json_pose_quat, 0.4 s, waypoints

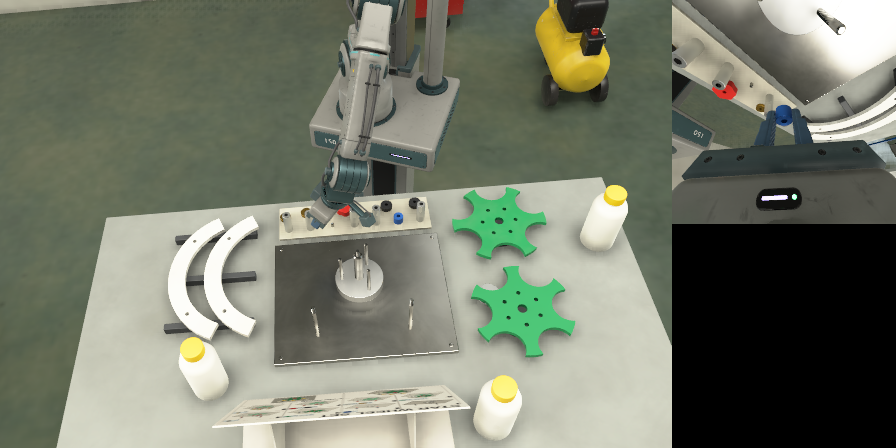R 500 38 121, -11 -40 -91, 97 -25 -1, 23. Base. Camera 1306 450 1259, -56 -26 -79, -34 94 -7
{"arm": {"position": [0.500, 0.038, 0.121], "rotation": [0.126, 0.771, 0.601, -0.167], "gripper": 0.023}, "base": [0.000, 0.000, 0.000]}

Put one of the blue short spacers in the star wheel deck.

{"arm": {"position": [0.655, 0.087, 0.158], "rotation": [0.165, 0.616, 0.759, -0.131], "gripper": 0.000}, "base": [0.000, 0.000, 0.001]}
